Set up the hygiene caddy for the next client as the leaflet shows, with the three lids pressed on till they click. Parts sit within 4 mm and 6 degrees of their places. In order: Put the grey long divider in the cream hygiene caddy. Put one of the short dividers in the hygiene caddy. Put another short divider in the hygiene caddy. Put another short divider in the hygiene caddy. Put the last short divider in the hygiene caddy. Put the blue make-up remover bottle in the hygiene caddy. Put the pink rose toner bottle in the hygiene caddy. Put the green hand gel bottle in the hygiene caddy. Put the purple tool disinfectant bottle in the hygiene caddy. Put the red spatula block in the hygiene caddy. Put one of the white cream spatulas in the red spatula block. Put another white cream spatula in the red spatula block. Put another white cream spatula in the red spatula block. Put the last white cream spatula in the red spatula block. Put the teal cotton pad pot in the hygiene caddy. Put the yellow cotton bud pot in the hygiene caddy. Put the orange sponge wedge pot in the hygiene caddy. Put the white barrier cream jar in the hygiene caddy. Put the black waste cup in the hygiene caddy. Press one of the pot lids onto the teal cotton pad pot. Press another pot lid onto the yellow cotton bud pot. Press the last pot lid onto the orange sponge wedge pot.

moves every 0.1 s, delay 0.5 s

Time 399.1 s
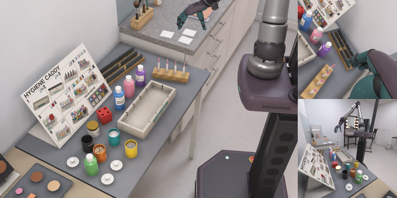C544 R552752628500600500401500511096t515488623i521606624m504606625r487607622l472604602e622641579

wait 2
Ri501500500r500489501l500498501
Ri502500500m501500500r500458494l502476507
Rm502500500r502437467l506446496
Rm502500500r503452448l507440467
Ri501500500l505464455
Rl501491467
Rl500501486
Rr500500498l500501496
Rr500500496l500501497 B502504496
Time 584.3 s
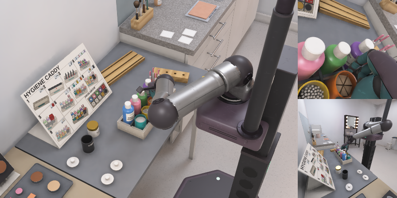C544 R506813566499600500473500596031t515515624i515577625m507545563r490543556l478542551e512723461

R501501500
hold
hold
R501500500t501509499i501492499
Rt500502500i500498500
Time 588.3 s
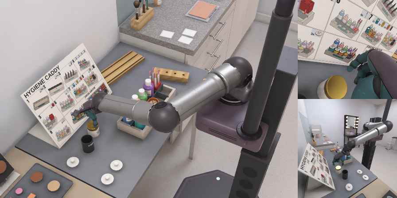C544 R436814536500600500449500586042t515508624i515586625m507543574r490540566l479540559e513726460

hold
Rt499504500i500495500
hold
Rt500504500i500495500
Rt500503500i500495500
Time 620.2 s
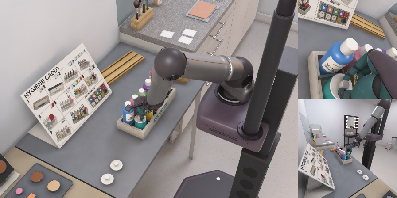C544 R490810539498600500461499592005t515532624i516560626m507544563r490543556l478541551e517680475

R502499500t500503499i500497499
Rt500499500i500501500
R502497501t500499500
R501489501500499500500t500497500i500503500
R500479499t500494500i499506500m500500501r500500501l500500501
R498467494500495500500t500493500i499508500m500500504r500500503l500500503
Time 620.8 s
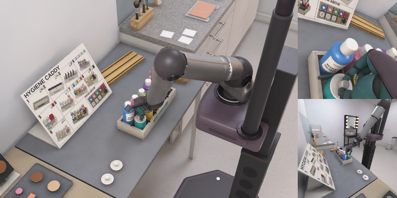C544 R490809539498600501461499592005t515532624i516560626m507544563r490543556l478541551e517681475

R495459486500492501500t500496500i499505500m500499504r501497505l500499503
R488460472500488500500t500499500i500502500m500499507r500498506l501498505
R482467459500485500500m500500505r500499503l501499503
R476479447500483500500m499501504r500500502l500500503
R473489441500482500500m499500502r500500502l500500502
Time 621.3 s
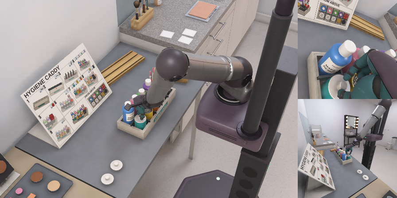C544 R490805539499600501460499592013t515527624i515566626m507544563r490542556l478541552e522678471

R472500439500481500500m500500502
R471508438500480500500m500500502r500500502
R472515439500479500500m500500502r500500502l501500501
R472520440500478500500
R472525442500478501500m500500501
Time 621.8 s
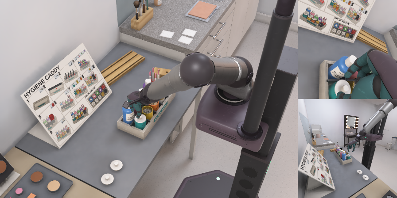C544 R484792526499600500446499584017t515524624i515569626m507544571r490540562l478540557e537674458

R471528444500478501500l500499501
R472533446500478501500
R473535449500478500500
R477537456499480500500
R481536465499482501500
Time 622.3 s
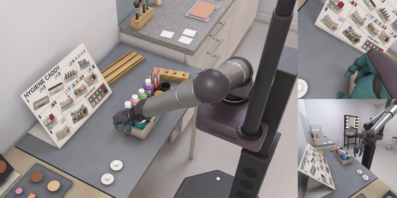C544 R471797498499600501422499562017t515524624i515570626m506543574r490540566l479540559e544681449

R488532478499487501500
R494526488499491501500
R499516496
hold
R501502500
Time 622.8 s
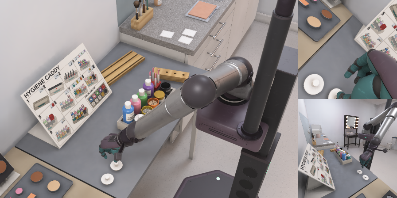C544 R459811477499600501406499535017t515524624i515569626m506543574r490540566l479539560e532688452

hold
R501500501500500500500
hold
R501504501
R501513501
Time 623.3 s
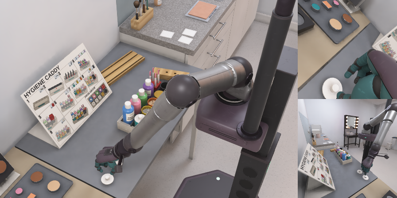C544 R457820472498600500403498525017t515524624i515569626m506543574r490540566l479539560e526691456

R501520501
R501522501
R501520501
R501516501
R501511501
hold
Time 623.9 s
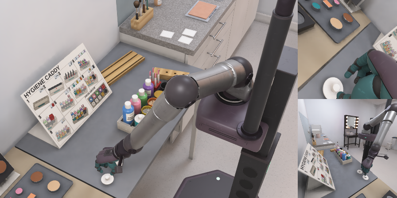C544 R457822472498600500403498525017t515524624i515569626m506543574r490540566l479539560e524694456

hold
R501500500
Ri500493500
hold
Ri501492500
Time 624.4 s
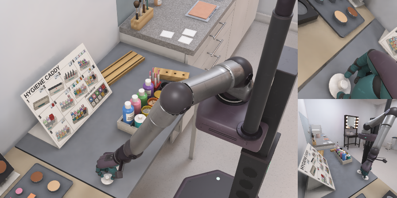C544 R457830473498600500403498525017t515524624i515569626m506543574r490540566l479539560e521699456

Ri501491499
Ri501491499
Ri501493500
Rt501506499i501495498l500500499
Rt501510498i501492496m500500497r500501498l500500498
Rt501514497i502489495r500500497l501500497
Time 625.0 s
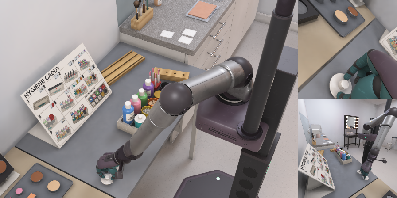C544 R456830472498600500403498525014t515524625i515563626m506543574r490540566l479539560e521699456

Rt501512497i502490496m500500497r500500497l501501497
R501495501500499500500t501512497i502489496m500500497r500500497
R502486502m500500497r500500497l501501498
R505474508500497500500m500500497r500500497l500500498
R510464518500495500500
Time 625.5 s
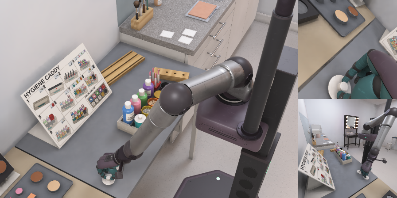C544 R457830472498600500403498525008t515526624i516556625m506544573r490540565l478539559e521699456

R517460531500493500500m500500497r500501497l500500498
R523460542500491500500
R528464549500491500500m500500497r500501498l500501498
R531467552500491500500
R533470553499492500500m500501498r499501498l500501499
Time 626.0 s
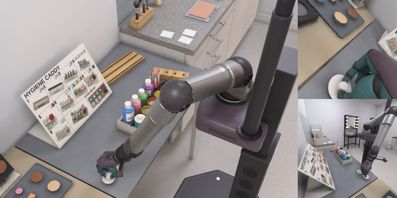C544 R457825473499600500403499523007t515528624i516556625m506544568r490540560l479540555e521692461

R534472554499493500500
R535474555499493500500
R535476556500493500500
R535478557500493500500
R535480557500492500500
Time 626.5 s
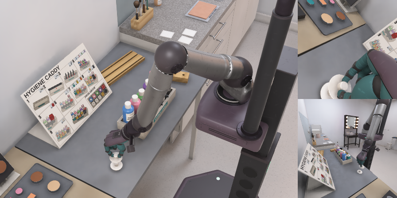C544 R467810492498600501401498511007t515528624i516556625m507544564r490541557l478541552e517672486

R534483559500491500500
R532486561500490499500
R529493562499489499500e520494564
R526501563499487500500
R523512558500486500500
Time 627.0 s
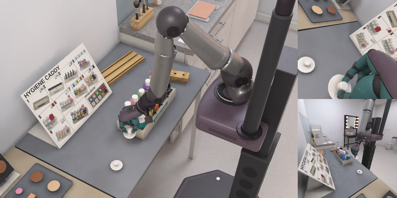C544 R481799515498600500400498501007t515528624i516556625m507545563r490542556l478541552e521661513

R521521549500487500500
R516525535500490500500
R511525521500493500500
R505519510500496500500
R502511503
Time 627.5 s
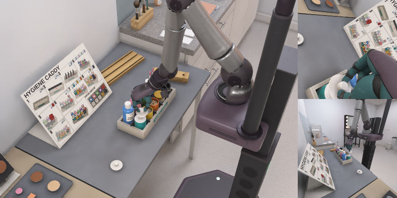C544 R492796538498600500401498488007t515528624i516556625m507545563r490542556l478541552e528658535

hold
hold
R501500500
hold
hold
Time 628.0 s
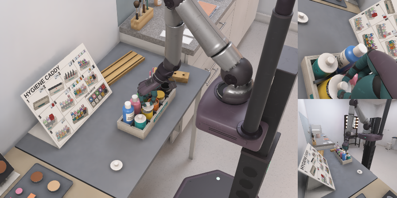C544 R498805552498600500404498473007t515528624i516556625m507545563r490542556l478541552e525668551

R499500500500500499500
R497502499
R497503499499500499500
R498505499
R500505500
R501506499
R501506499
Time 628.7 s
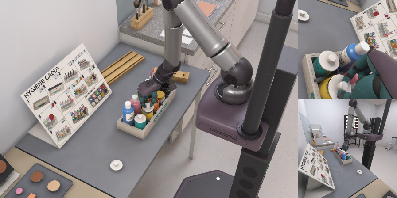C544 R498806553499600500404499474007t515528624i516556625m507545563r490542556l478541552e525668551

R501505500
R501505500
R501505500
R501506500t501512497i501490497m500500499r500501500l500501499
R501507500
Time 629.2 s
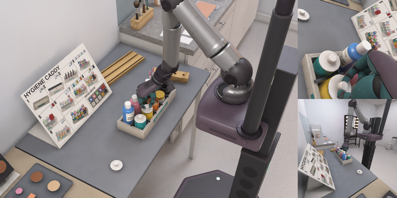C544 R497808552500600499404499474007t515528624i516556625m507545563r490542556l478541552e523670552

R502509500
R502510500i502489496
R502510500
R500500500
R501500500
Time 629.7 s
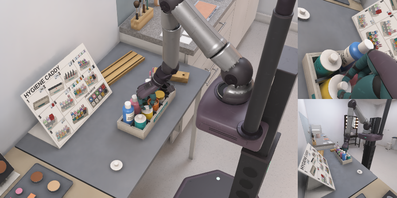C544 R497810552499600499404499474007t515528624i516555625m507545563r490542556l478542551e522671552

hold
R502500500
hold
hold
R502500500t501511498i501491497
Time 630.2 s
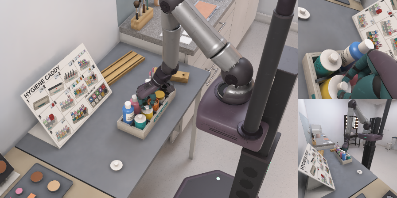C544 R497810552500600499404500474008t515527624i516555625m507545562r490543556l478542551e522671552

R502499500t500504499i500496499
R502498500t500499500i500501500
R502496500
R501488500t500498500i500502500
R500479498t501496500i500503500
R496469489t500494500i499511500m500499504r500499502l501498503
R493466477t500498500r500498506l500499503
R487469461t500502500m500499508r500499505l501498506
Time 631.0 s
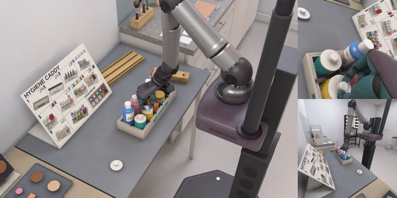C544 R497809552500600499404499474010t515526624i516557625m507545562r490543556l478542551e523671552

R484477447m500500505l500499504
R479488437i500501500m500501504r500500502l500500503
R475497434t500501500m500500502r500500502l500500502
R471505434500499501500m500500502r500500502
R468511437m500500502r500500502l501500501e474512449
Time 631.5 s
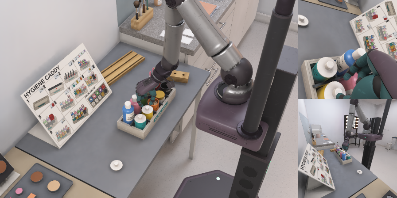C544 R495799548499600499404499474019t515522624i515567625m507544566r490541560l478541554e529660545

R467518439m500500502l501500501e471519447
R466523442r500500501e471524447
R467529444r500499501e471530450
R469533447e473535452
R473536453501500501500r500499501e475537456
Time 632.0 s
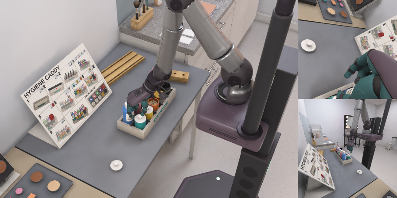C544 R485796522499600499404499473017t515524624i515569625m507544572r490541564l478540558e524659526

R479536461
R486532474
R493526486
R498516495
hold
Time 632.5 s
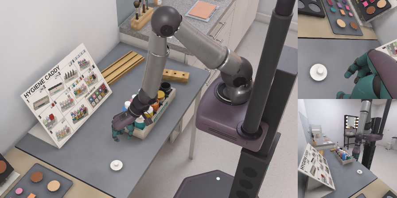C544 R470808498499600499404499473017t515524624i515569625m507544574r490540566l479540559e512672506

R501502500
hold
hold
hold
R501508500
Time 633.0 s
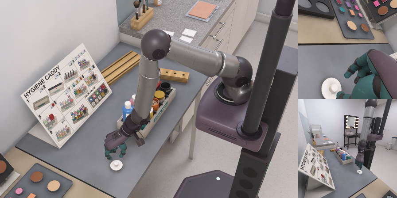C544 R465819490499600500404499473017t515524624i515569625m507544574r490540566l479540559e507681499

R501517500
R501523500499501500500
R501522501
R501518501
R501514501500500501500
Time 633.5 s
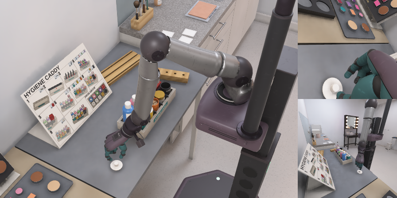C544 R465820489498600500404498473017t515524624i515569625m507544574r490540566l479540559e506682499

hold
hold
R502500500
Rt500504500i500495500
hold
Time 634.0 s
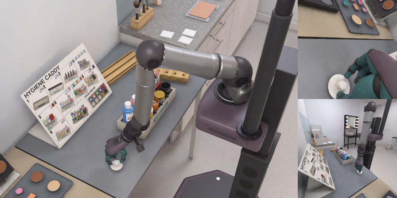C544 R465829490498600499404498474017t515524624i515569625m507544574r490540566l479540559e502691498

Rt500504500i500495500
Rt500504500i500495500
Ri500497500
Rt500504500i500500499
Rt500504500i500501500
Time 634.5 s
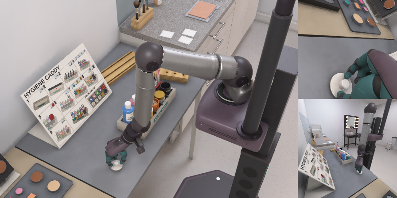C544 R465830489498600499404498473012t515527624i515565625m507544574r490540566l479540559e502692497

Rt500504500
Rt500504500
Rt500501500i500498500
Rt500505498i501493498m500500499r500500499
Rt501509497i502488496m500500497r500500497l500500497
R501498501t501512496i502487496
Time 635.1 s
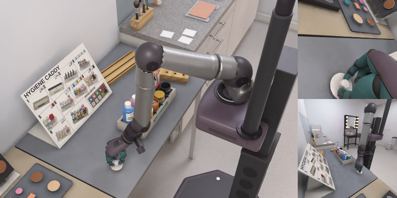C544 R465830489498600499404498473007t515532624i515563625m507544574r490540566l479540559e502692497

R501491501m500500497r500500497
R502481503m500500497r500500497l501501498
R506469510m500500497l501501498
R512460520m500500497r500500497l501501498
R520457532m500500497l500500498
R525458540m500500497r500501497l500500498
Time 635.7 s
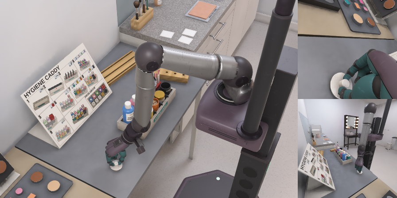C544 R465830490498600499404498473004t515534624i516562625m507544571r490540563l479540556e502691498

R530461546e522462537
R532464548m500500497r500501498l500501498
R533467550
R533470551
R532474553m500501499r500502499
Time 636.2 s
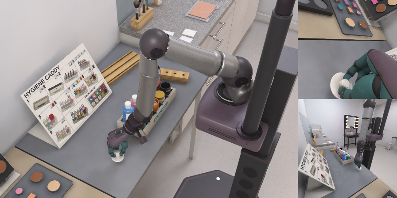C544 R468818495498600499404498473004t515534624i516562625m507544567r490540559l479541554e507680503

R532478556
R531482558
R530486560
R529491561e522494538
R528497561
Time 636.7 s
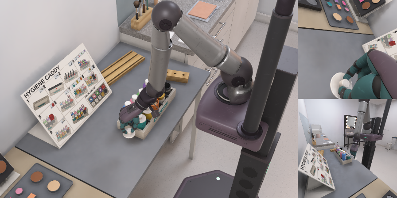C544 R482802517498600499404498473004t515534624i516562625m507544563r490541557l478542551e519663524

R528504560
R528511558
R526518551
R522522541500500499500
R515523527
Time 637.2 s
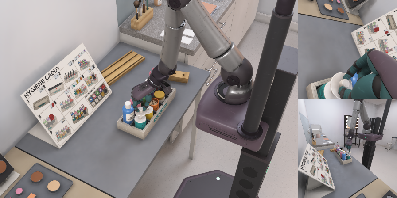C544 R494795542498600499404498473004t515534624i516562625m507545562r490543556l478542551e530658541

R509521516
R504514506
R502507502
hold
hold
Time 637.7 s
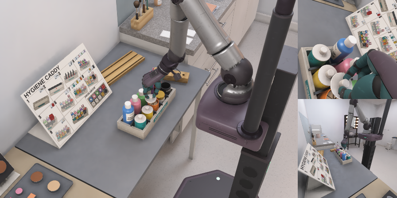C544 R504801563498600499404498473004t515534624i516562625m507545562r490543556l478542551e530666556

hold
hold
hold
R500499499
hold
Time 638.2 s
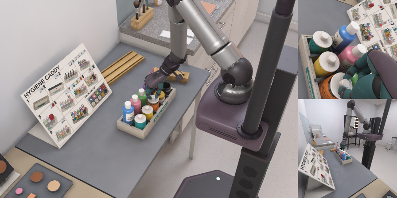C544 R506806566499600499404498473004t515534624i516562625m507545562r490543556l478542551e529669558

hold
R501501499
R502503499
R502504499
R501505500
R501505500
R501506500
R501506500
R501506500
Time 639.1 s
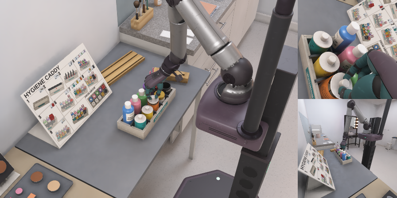C544 R506807566499600499404499473004t515534624i516562625m507545562r490543556l478542551e528670559

R501505500
R501505500
R501507500
R501508500
R501510500
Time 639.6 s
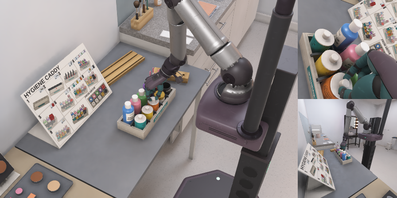C544 R506809566499600499404499473004t515534624i516562625m507545562r490543556l478542551e527672560

R501510500
R501511500
R501500500
hold
hold
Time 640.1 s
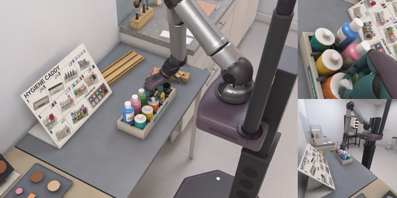C544 R506810566498600499404498473004t516534624i516562625m507545562r490543556l478542551e527673560

hold
hold
hold
Rt500506498i501494498
R502499500t500501500i500499500
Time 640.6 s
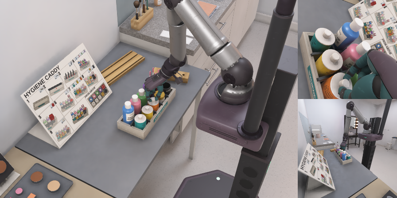C544 R506810566499600499404499473004t516534624i516561625m507545562r490543556l478542551e527673560

R501498500t500498500i500502500
R501496500t500499500i500501500
R501488500t500497500i500502500
R502477499t500494500i500505500m500500501r500500501l500500501
R502461497t500482500i500517500m500499505r500500503l500500503
R503447494t500483500i500516500m500498507r500499503l500499503
R504436491m499498508r500498506l501498505
R507431489m499500506r500498505l501498504
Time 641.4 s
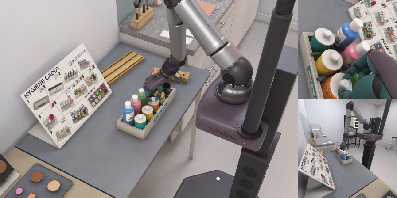C544 R506809566499600499404499473007t515532624i516563625m507545562r490543556l478542551e527671560

R512432489m500501504r499500504l500500503
R517438489m500501502r500500502l500500502
R523454490r500500502l500500502
R527473492m500500501
R525494494
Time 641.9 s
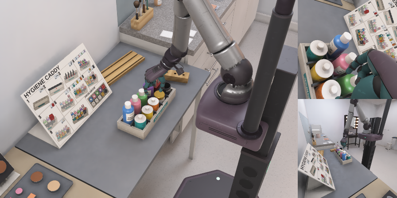C544 R506790564498600499404498473033t515513624i516581625m506543571r490541562l479540556e541653546

R518507497r500500501
R510510498
hold
hold
hold
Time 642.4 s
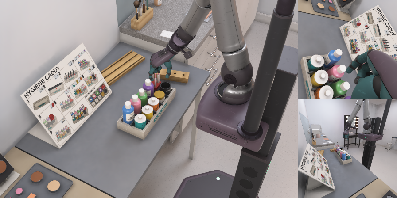C544 R513770560498600500404498473035t515512624i516581625m506544574r490541565l478539559e557642532

hold
hold
hold
hold
hold
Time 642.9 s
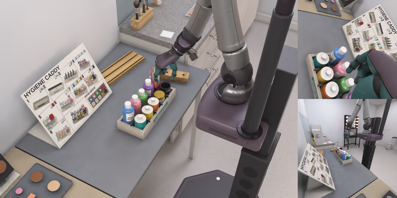C544 R518772559499600499404498473035t515512624i516581625m506544574r490541566l478540559e557642534

hold
hold
hold
hold
hold
